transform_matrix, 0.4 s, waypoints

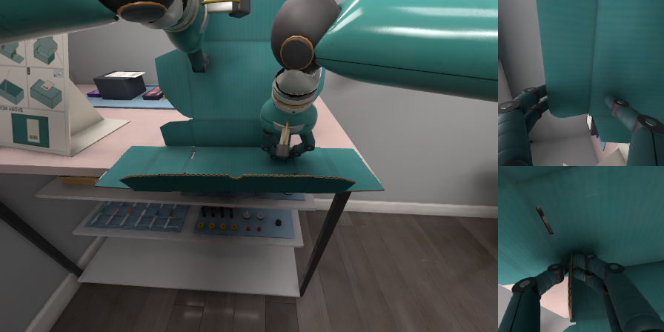R 533 -68 820, 42 -4 -91, 17 98 4, 0, tips 0 -22 145, 12 -6 142, -12 -6 142. L 603 82 1031, 98 0 -22, -22 2 -98, 79, tips 0 45 146, 12 -51 147, -12 -51 147. Base. Head 0 38. Camera 191 0 1048, 79 0 -61, 0 -100 0
right matrix: -0.894 0.170 0.416 0.533 0.169 0.985 -0.039 -0.068 -0.416 0.035 -0.909 0.820; gripper: 0.000; thumb: 0.000 -0.022 0.145; index: 0.012 -0.006 0.142; middle: -0.012 -0.006 0.142
left matrix: -0.009 -0.219 0.976 0.603 -1.000 0.022 -0.004 0.082 -0.021 -0.975 -0.219 1.031; gripper: 0.079; thumb: 0.000 0.045 0.146; index: 0.012 -0.051 0.147; middle: -0.012 -0.051 0.147
base: 0.000 0.000 0.000
head: 0.000 0.664

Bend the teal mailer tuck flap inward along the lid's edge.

right matrix: -0.898 0.167 0.407 0.533 0.165 0.986 -0.040 -0.071 -0.408 0.031 -0.913 0.803; thumb: 0.000 -0.011 0.142; index: 0.012 -0.010 0.142; middle: -0.012 -0.007 0.142
left matrix: -0.017 -0.076 0.997 0.601 -1.000 0.019 -0.016 0.080 -0.018 -0.997 -0.076 0.985; gripper: 0.057; thumb: 0.000 0.032 0.144; index: 0.012 -0.037 0.146; middle: -0.012 -0.037 0.146
